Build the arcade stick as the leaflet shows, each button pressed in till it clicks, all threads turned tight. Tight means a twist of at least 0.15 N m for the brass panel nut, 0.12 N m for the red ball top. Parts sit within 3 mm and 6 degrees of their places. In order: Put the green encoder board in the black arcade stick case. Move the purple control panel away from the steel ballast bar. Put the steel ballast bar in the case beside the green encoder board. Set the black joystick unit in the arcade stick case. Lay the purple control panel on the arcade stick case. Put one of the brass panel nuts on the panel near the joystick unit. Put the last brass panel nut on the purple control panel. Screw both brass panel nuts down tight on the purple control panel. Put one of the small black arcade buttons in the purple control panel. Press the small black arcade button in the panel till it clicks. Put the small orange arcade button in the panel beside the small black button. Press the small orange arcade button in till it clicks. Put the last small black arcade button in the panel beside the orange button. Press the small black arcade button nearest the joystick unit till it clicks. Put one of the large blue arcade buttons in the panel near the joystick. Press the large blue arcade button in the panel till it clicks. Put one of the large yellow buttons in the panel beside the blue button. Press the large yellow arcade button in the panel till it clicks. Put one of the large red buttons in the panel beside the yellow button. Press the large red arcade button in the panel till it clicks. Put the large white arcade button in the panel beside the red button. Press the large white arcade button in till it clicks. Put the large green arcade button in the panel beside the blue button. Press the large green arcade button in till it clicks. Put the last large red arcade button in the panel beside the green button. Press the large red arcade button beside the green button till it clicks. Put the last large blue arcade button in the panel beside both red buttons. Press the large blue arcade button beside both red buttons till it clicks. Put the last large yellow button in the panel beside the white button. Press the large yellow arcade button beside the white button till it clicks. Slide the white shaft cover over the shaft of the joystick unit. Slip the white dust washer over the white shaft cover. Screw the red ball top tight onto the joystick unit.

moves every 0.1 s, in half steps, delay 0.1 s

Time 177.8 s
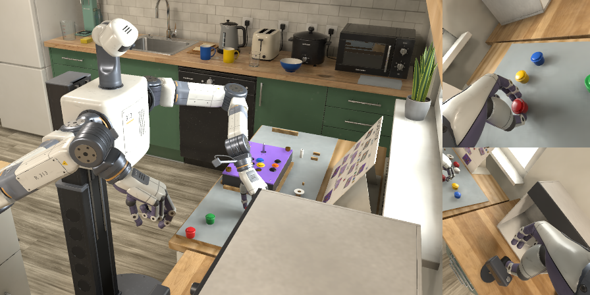C527 R464647444500600500600500505035t515522624i523572626m506572625r490541566l479539560e370639451 L529716556500600500443500582027t515474625i524433626m507432626r490460566l479461559e516653659

Lt501488496i499505498m499504498r500499498l500499498
Lt502480493i499508497m499507496r500500497l500500497
Lm499508496r500500497
Li499510497m500509496r500500497l501500497
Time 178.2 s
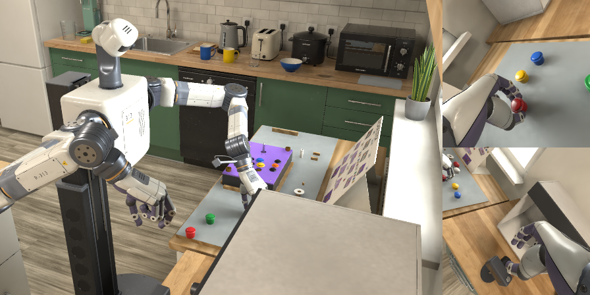C527 R464647444500600500600500504035t515522624i523572626m506572625r490541566l479539560e370639451 L529717556500600500443500582022t515471624i524434625m506434625r490460564l479461558e516653659

L500490500m500509497r500500497
L500470500r500500497l501499498
L502442508r500500497l500500498
L503416520
